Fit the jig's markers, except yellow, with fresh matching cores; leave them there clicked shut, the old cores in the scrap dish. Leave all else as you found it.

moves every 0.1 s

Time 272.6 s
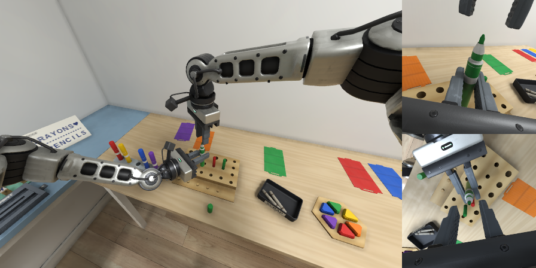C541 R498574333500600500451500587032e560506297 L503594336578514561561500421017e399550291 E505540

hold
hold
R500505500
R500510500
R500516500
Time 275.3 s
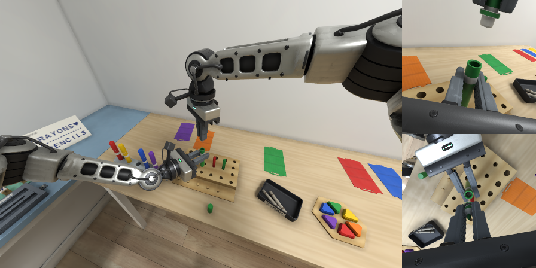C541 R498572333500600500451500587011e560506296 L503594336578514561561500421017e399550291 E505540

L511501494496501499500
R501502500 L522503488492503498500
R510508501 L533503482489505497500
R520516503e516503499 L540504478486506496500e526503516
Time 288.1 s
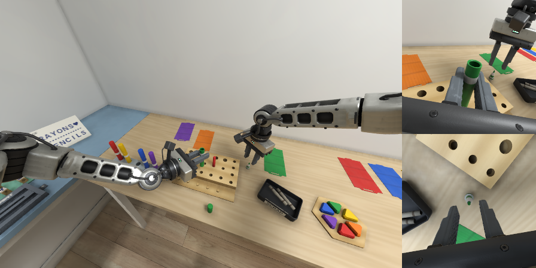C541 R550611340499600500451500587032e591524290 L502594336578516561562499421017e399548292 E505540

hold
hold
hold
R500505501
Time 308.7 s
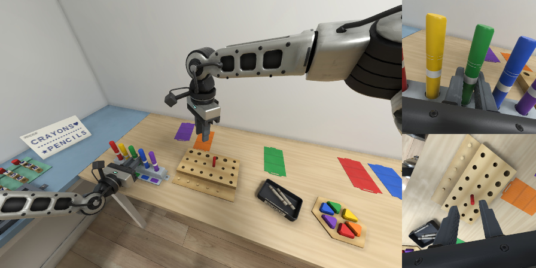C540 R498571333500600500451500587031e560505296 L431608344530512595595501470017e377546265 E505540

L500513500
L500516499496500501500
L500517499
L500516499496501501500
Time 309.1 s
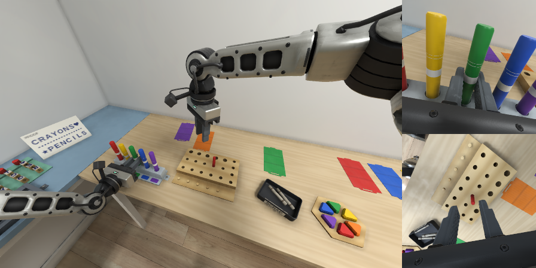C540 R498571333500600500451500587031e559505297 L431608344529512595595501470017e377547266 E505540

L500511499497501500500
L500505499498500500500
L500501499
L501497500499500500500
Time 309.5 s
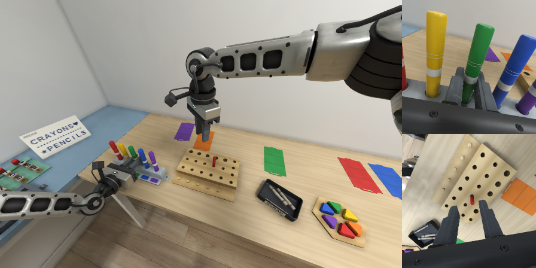C541 R498571333500600500451500587031e560505296 L431608343530512595595500470017e377546265 E505540

L501496500
hold
hold
L500496500500500500514
hold
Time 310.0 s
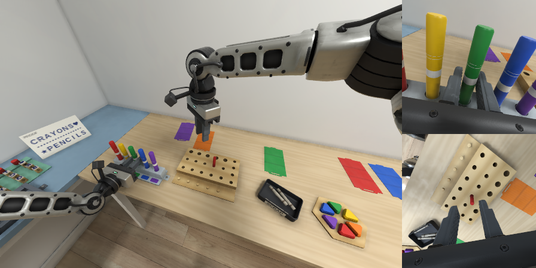C541 R498571333500600500451500587031e560505296 L431607344530511595595500470031e377546264 E505540

L500497499500500500500
hold
L499503496
L497502491
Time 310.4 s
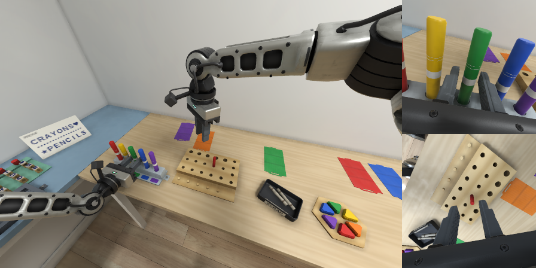C541 R498571333500600500451500587031e560505296 L431607342530512595595500470031e376546264 E505540

L495501484
L493500479
L486501478
L475501480
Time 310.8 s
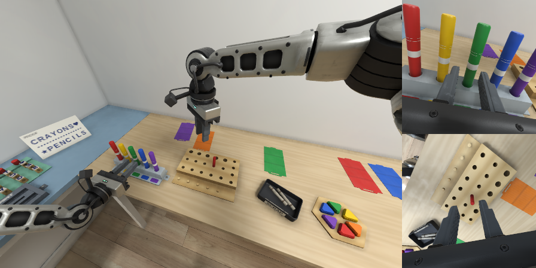C541 R498571333500600500451500587031e560505296 L426607334530512595595500470031e374544258 E505540

L464501489
L456502503499500500500
L459502518
L471501529499500500500
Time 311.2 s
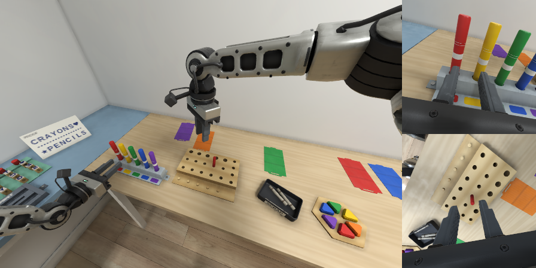C541 R498571333500600500451500587031e560505296 L409608337530513594595500470031e371540252 E505540

L486501532
L499500529e506503518
L506500523
L506499518500500501500
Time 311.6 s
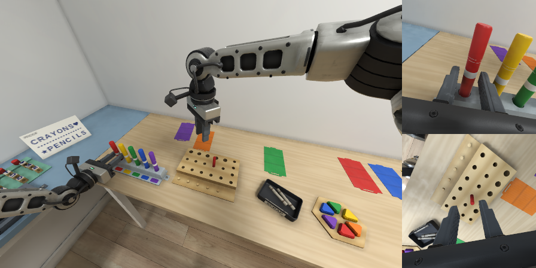C541 R498571333500600500451500587031e560505296 L409608348530514594595500469031e373541259 E505540

L503500511
L501500505
hold
L501500500
hold
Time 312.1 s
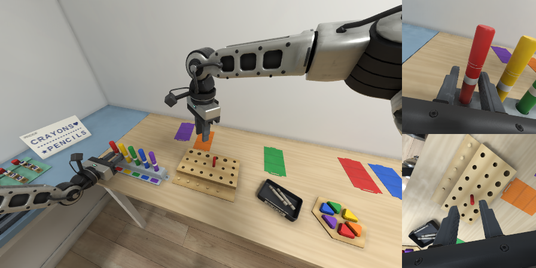C541 R498571333500600500451500587031e560505296 L409608351530514594595500469031e374542261 E505540

L500500500500500500469
L500500500
hold
hold
L500496500
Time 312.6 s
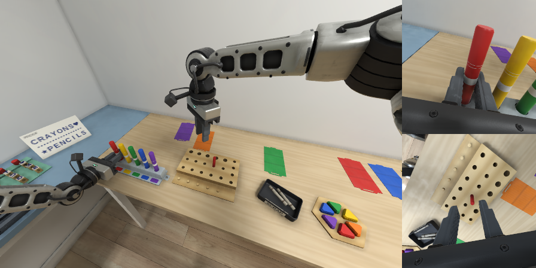C541 R498571333500600500451500587031e560505296 L409608351530514594595501469017e374542261 E505540

L500489500
L500479500
L500474499
L498474494
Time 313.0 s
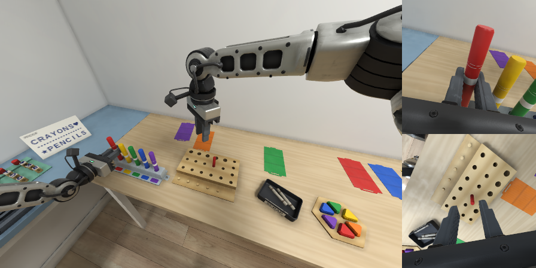C541 R498571333500600500451500587031e560505296 L409601350530514594595501470017e372539256 E505540

L494475483
L492481469
L494491457500502500500
L507499455500505500500
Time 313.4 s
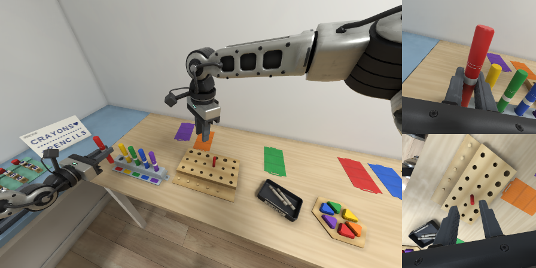C541 R498571333500600500451500587031e560505296 L407593338531514594595501469017e369533242 E505540

L527501461500507499500
L542501470500509499500
L549500478500510500500
L553501486500511500500
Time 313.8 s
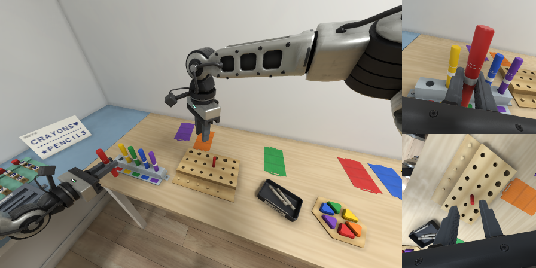C541 R498571333500600500451500587031e560505296 L422593324542514590591500458017e368531239 E505540

L555501493500510500500
L555500498500510500500
L555500500500510500500
L554501501500510500500e510515536
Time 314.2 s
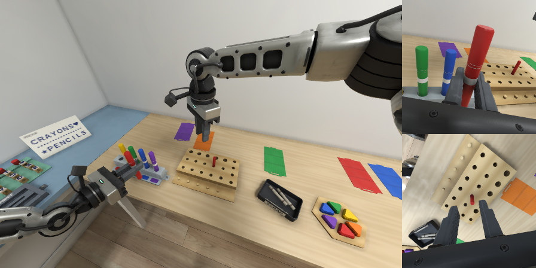C541 R498571333500600500451500587031e560505296 L446593323555514582583500445017e370537250 E505540

L554501502500510500500e513513540
L554500504500509500500
L554500505500509500500
L553500509500509500500
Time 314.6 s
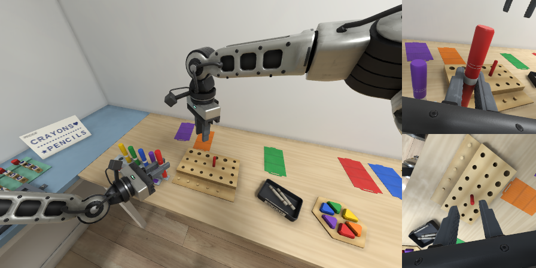C541 R498571333500600500451500587031e560505296 L470593324566514574575500433017e378544267 E505540

L551501513500509500500
L550500516500508500500e531509539
L549500519500507500500e534506538
L544500518500506500500e532505532
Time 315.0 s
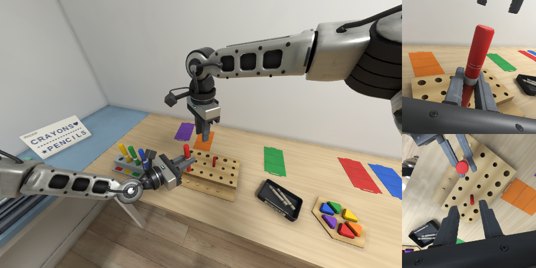C541 R498571333500600500451500587031e560505296 L492594331575513565566500425017e391549284 E505540

L536500515499505500500
L523500511499504500500
L509500505
L501500501
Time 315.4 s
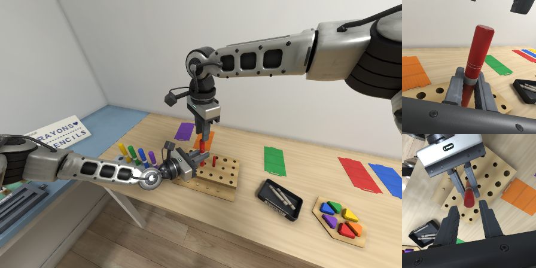C541 R498571333500600500451500587031e560505296 L503594336578514561561500421017e399550291 E505540

hold
hold
R500507500500505500500
R500515501500510500500
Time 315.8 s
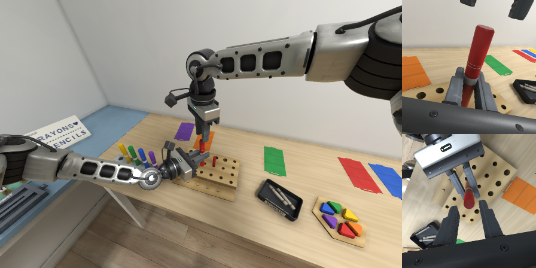C541 R498573333500600500456500590031e560505296 L503594336578514561561500421017e399550291 E505540

R500523500500513499500e496505502
R500528500500514500500
R500526500500512500500
R500520500500509500500
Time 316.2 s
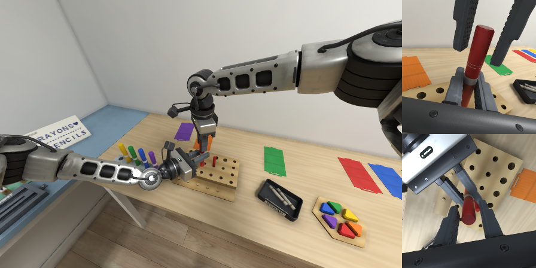C541 R498584333500600500473500596031e558509297 L503594336578514561561499421017e399550291 E505540

R500511500500505500500
hold
hold
hold
R500499500500500500468
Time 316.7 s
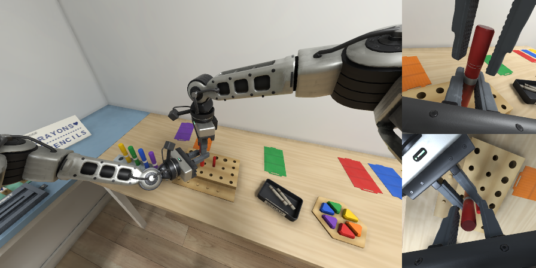C541 R499585333500600500476500597031e558510298 L503594336578514561561499421017e399550291 E505540

hold
hold
hold
R500496500
R500490500
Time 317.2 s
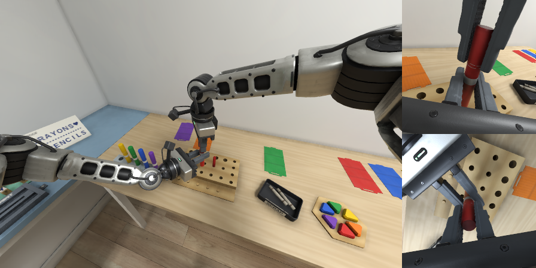C541 R499585333500600500476500597018e558510298 L503593336578514561561500421017e399550291 E505540

R499482500 L500501499500500501500
R499474500
R500475500
R501481500
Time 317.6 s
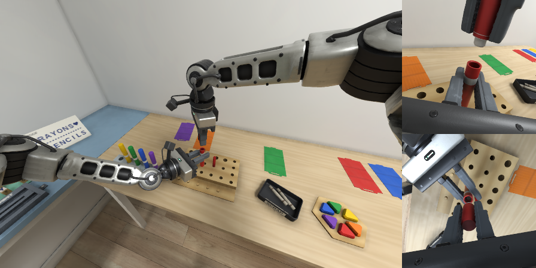C541 R498576333500600500476500597018e559506297 L503594336578514561561500421017e399550291 E505540

R500488500
R500494500
hold
hold
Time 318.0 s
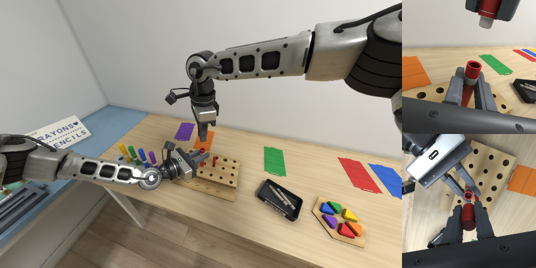C541 R499572333500600500476500597018e559504296 L503594336578514561561500421017e399549291 E505540

hold
L511501495496501499500
R501502500 L523503488492503497500
R511508501500499500500 L534504482488505496500
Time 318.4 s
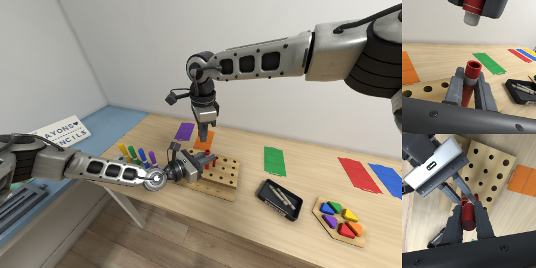C541 R499573333500600500476500597018e559504296 L509594333580517557559492420017e401550293 E505540

R522515503500498500500 L539505479486506496500
R533522505500496500500 L543505477485506496500e530503516
R539527505500495500500 L543504476485506496500
R542528505500495500500e530510496 L543504477484507496500
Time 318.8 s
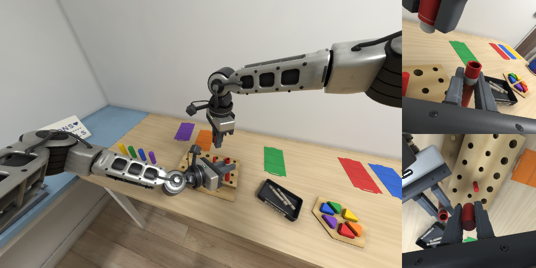C541 R514583335500600500470500595018e569508296 L528596323586523545550470419017e413553299 E505540

R542528506500495500500e528510495 L542504477484507495500
R542528506500494500500 L542504476485506495500
R542529506500494500500 L542503476485506496500
R542529505500495500500 L542503476485506496500
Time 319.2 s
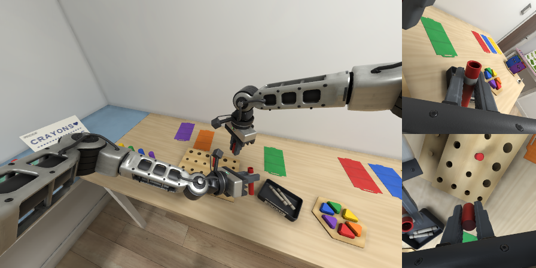C541 R532596338500600500462500592018e581514294 L546598313592525531540448424017e427557302 E505540

R542528505500495500500 L542503477484506495500
R541529506500495500500 L542503477484506495500
R538533505500495499500 L542503476485506496500
R525540504501495499500 L542503476485506496500
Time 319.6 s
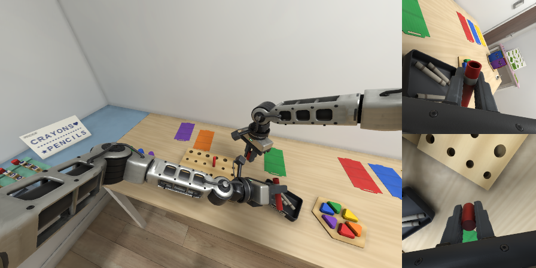C541 R549610340500600500455501589018e590522291 L565599303596524516529429435017e442564300 E505540

R512543502501495500500 L540503477485506496500
R504534500 L534502481487505496500
R501520500500499500500e495508504 L526501485491504497500
R499510500 L514500492495502498500
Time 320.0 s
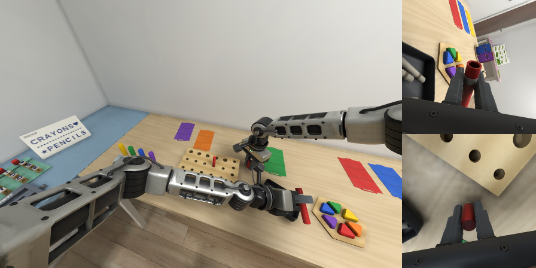C541 R551622340500600500451500587018e589530292 L579600295598521505521418447017e454571295 E505540

R499507500 L504500498
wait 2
R500503500
hold
R500503500500500500514
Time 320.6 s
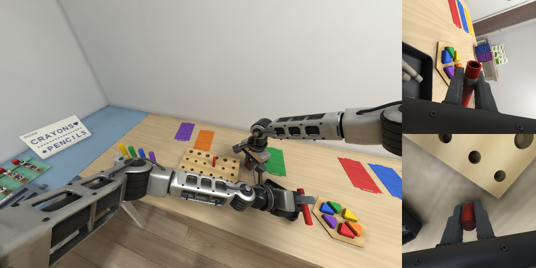C540 R551623341500600500451500587018e588530292 L579600295598521505520417447017e456572295 E505540

hold
hold
hold
R500497500 L500500500496500500500
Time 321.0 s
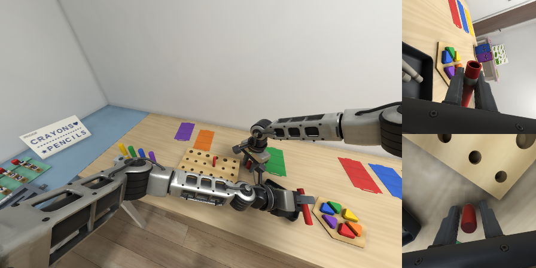C541 R551624340500600500451500587032e588531292 L579600295598521505520417447017e455572295 E505540

R500491501 L500500500478496499500
R500484501 L500500500458491498500
R500477500 L500500500449489498500
R498473499 L500500500447489498500
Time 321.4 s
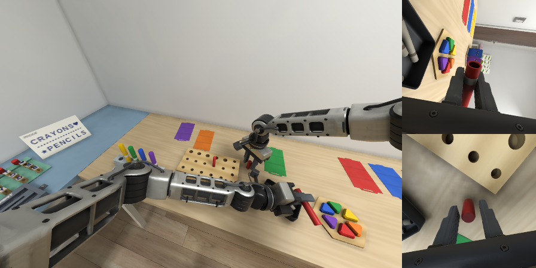C541 R551618341500600500451500587032e590527291 L579600295598521505521402498017e455574293 E505540

R489471499 L500500500447489498500
R477472500 L500500500447489497500
R465478500 L500500500447488497500
R458485499 L500500500451489498500
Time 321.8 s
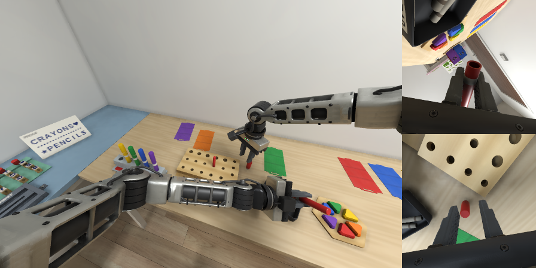C541 R542606340500600500451500587032e587521292 L579600295598520505511431572017e454577290 E505540

R454489499 L500500499470494499500
R454490499 L500500500490498500500
R454490499e467495510 L500500500499500500500
R456490499e467494508
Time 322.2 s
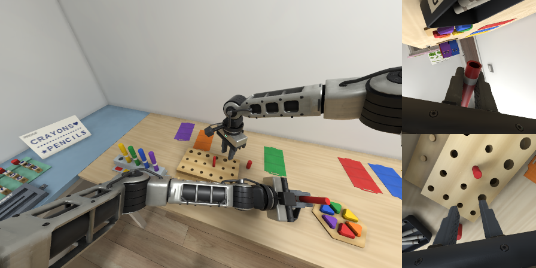C541 R522601340500600500452500587032e573519297 L579600295598521505505453588017e454578290 E505540

R466496499 L500500500500500500500
R479502500 L500500500
R491503500
hold
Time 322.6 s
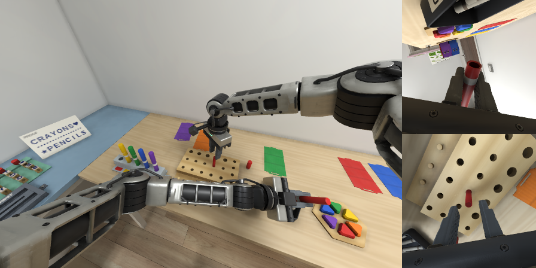C541 R511601339500600500451500587032e565520299 L579600295598521505505453588017e454578290 E505540

hold
hold
hold
hold
R501506500 L500500500522505501500
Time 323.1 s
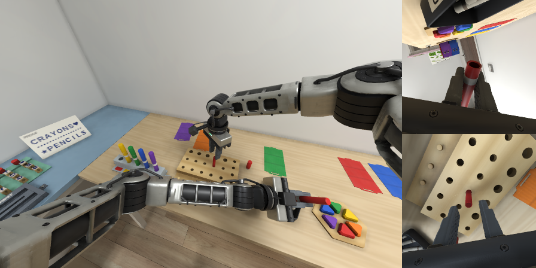C541 R511601339500600500451500587032e565520299 L579600295598521505506450586017e454578290 E505540

R502513500 L500500500544510502500
R501516500 L500500500553511502500
R500514501 L500500500553511502500
R500509500 L500499500553511502500
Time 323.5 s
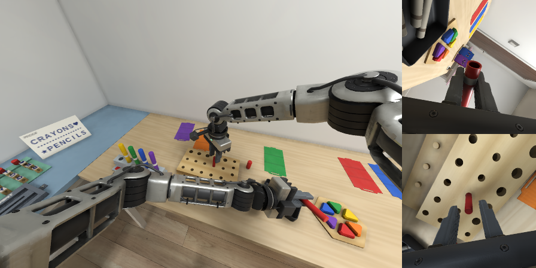C541 R512607339500600500451500587032e565523300 L579600295598521505519405524017e455575292 E505540

L500500500549510502500
L500500500531506502500
hold
L500500500501501500500
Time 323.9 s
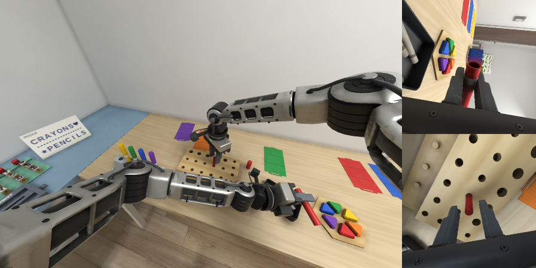C541 R512608339500600500451500587032e565524300 L579600295598521505522404485017e455573293 E505540

hold
hold
R500500500500500500468
hold
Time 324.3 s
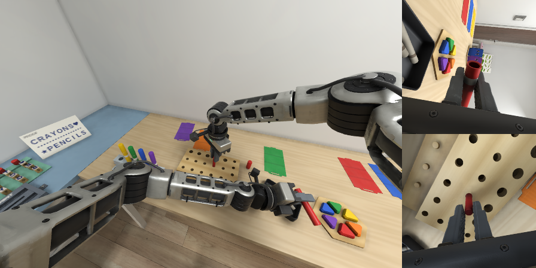C541 R512607339500600500451500587011e565524300 L579600295598521505521403485017e455573293 E505540

hold
hold
R500499500 L499500501501500500500
R500495500 L491499505504499501500
R500489500 L483499509509498503500
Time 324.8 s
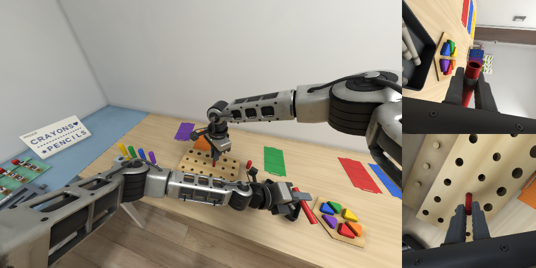C541 R512606339500600500451500587010e565523299 L576600296597522507523404482017e453573294 E505540

R499483500 L474499514513497505500
R500480500 L469498517516497505500
R500478500 L466498519517497505500e473480513
R500478500 L466498519517497506500e474479512
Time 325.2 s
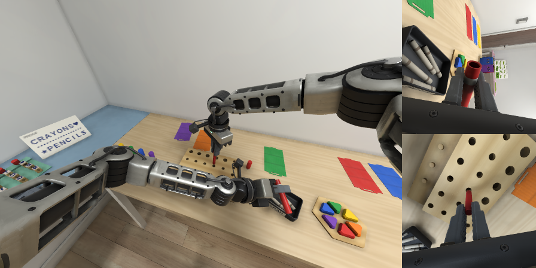C541 R512597339500600500451500587010e566519299 L563599304595527517531414461017e443566299 E505540

R500477500 L466498519517497506500e475481509
R500477500 L466498519517497506500e475483506
R500477500 L466498519517497505500e475484504
R500478500 L466498519517497505500e475485502
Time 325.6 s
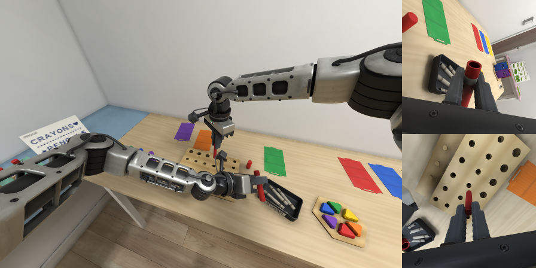C541 R512587339500600500451500587010e567513298 L548598312591529529540429442017e432558302 E505540

R500478500 L467497519517496505500e475487500
R500478500 L467497519517496506500e475489498
R499478500 L466497519517497506500e476489497
R498478499 L466497519517497506500
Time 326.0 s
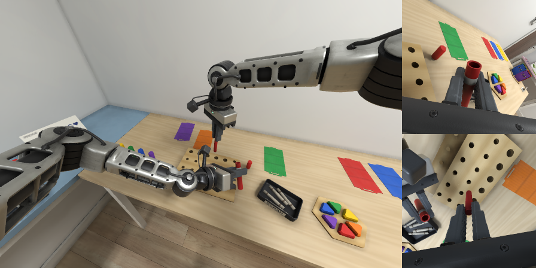C541 R511578339500600500451500587010e567509296 L533597320587528541549450429017e421552302 E505540

R495478497 L466497519517497505500
R492480496 L466497519517497505500
R487482495 L466497519517496506500
R485485493 L466496519517496506500
